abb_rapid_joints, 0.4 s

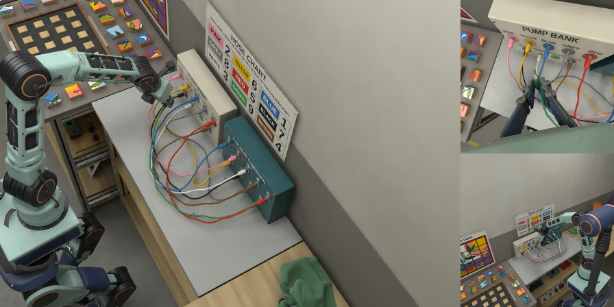R joints -28 11 -22 116 24 32 -37, 533 109 184, 37 19 -91, 44 -90 -1, 14. Torso joints 316. Base. Camera -12 -875 1543, 37 42 -83, 81 -58 6
MoveAbsJ [-27.6,11.5,-21.8,115.6,23.8,32.4,-36.8], vmax, fine, tool0;
g_MoveTo 14.4;
Set_torso [316.1];
Set_base [0.0,0.0,0.0];

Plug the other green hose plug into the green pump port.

MoveAbsJ [-33.3,24.4,-29.2,111.8,27.7,23.5,-21.1], vmax, fine, tool0;
g_MoveTo 0.0;
